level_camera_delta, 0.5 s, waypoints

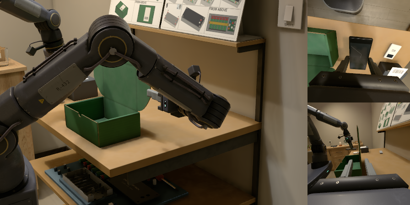R 1 343 1186, -61 0 80, 79 4 61, 36. L -325 380 1480, 15 98 12, -61 -1 80, 57. Base. Camera 1287, -1 30 95, 100 3 0

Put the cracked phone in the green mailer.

R500500500500500500501 L611504391504502493490 B500500500
